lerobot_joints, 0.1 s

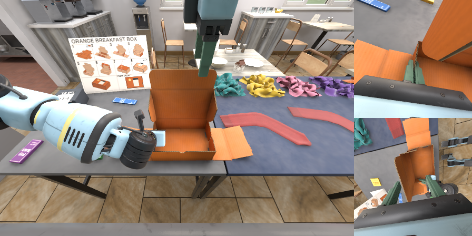R joints 148 18 -82 85 -72 106 -21, 496 -57 336, 12 0 -99, -99 -3 -12, 66. L joints 128 26 -118 128 34 -83 116, 501 97 42, 73 0 -68, 1 -100 0, 2. Torso joints 355. Base. Head 0 48. Camera 209 0 455, 67 0 -74, 0 -100 0
{"right_j1.pos": 147.6, "right_j2.pos": 17.6, "right_j3.pos": -81.8, "right_j4.pos": 84.7, "right_j5.pos": -71.5, "right_j6.pos": 105.6, "right_j7.pos": -20.6, "right_grip.pos": 60, "left_j1.pos": 128.0, "left_j2.pos": 26.2, "left_j3.pos": -118.1, "left_j4.pos": 128.2, "left_j5.pos": 33.7, "left_j6.pos": -82.9, "left_j7.pos": 115.8, "left_grip.pos": 2, "t1.pos": 355.4, "forward.pos": 0.0, "left.pos": 0.0, "turn_left.pos": 0.0, "pan.pos": 0.0, "tilt.pos": 47.9}

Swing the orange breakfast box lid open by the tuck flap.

{"right_j1.pos": 147.9, "right_j2.pos": 12.5, "right_j3.pos": -85.9, "right_j4.pos": 69.3, "right_j5.pos": -72.2, "right_j6.pos": 105.8, "right_j7.pos": -31.6, "right_grip.pos": 60, "left_j1.pos": 127.8, "left_j2.pos": 26.2, "left_j3.pos": -118.3, "left_j4.pos": 127.8, "left_j5.pos": 33.7, "left_j6.pos": -82.4, "left_j7.pos": 115.7, "left_grip.pos": 0, "t1.pos": 355.0, "forward.pos": 0.1, "left.pos": 0.1, "turn_left.pos": 0.0, "pan.pos": 0.2, "tilt.pos": 47.9}
